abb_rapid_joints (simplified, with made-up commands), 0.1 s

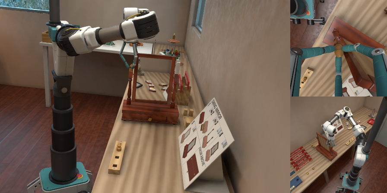R joints 119 48 -102 122 -73 89 -82, 375 -131 320, 8 -4 -100, 90 -43 9, 18, tips 0 -15 198, 14 8 198, -13 7 198. Torso joints 453. Base. Camera -259 -1526 784, 43 81 -39, 90 -43 9
MoveAbsJ [119.3,47.5,-101.8,121.8,-73.5,89.2,-82.1], v10, fine, tool0;
g_MoveTo 18.0;
Set_thumb [0.0,-15.5,198.2];
Set_index [13.5,7.5,198.4];
Set_middle [-13.3,7.4,198.2];
Set_torso [453.5];
Set_base [0.0,0.0,0.0];

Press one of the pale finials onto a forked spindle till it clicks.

MoveAbsJ [119.4,47.5,-101.8,121.7,-73.4,89.3,-82.1], v20, fine, tool0;
g_MoveTo 40.9;
Set_thumb [0.0,-27.0,200.2];
Set_index [23.5,13.5,199.4];
Set_middle [-24.3,13.5,199.2];
Set_base [-0.3,0.0,0.0];
